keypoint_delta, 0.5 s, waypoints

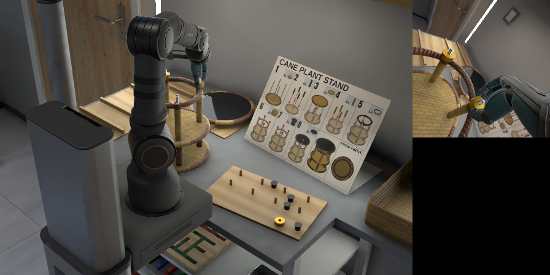R -16 759 1514, 0 100 -1, 23 1 97, 21, tips 13 21 104, 18 55 105, 3 55 106. Base. Camera 1005, 0 53 84, 100 -1 0

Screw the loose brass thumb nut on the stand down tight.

R499500499486500530515500471t502506499i499492498m500493498 B500500500
